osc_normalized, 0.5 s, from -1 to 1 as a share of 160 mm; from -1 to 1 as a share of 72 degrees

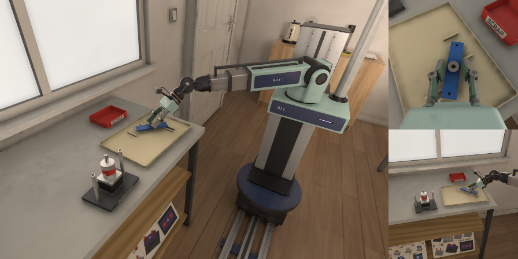R 542 -559 39, 68 -36 -64, -47 -88 0, 40. Camera 1248 -20 604, -75 -35 -56, -47 88 7

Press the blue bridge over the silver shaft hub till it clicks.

[0.000, 0.000, 0.003, 0.000, 0.000, 0.000, 1.00]
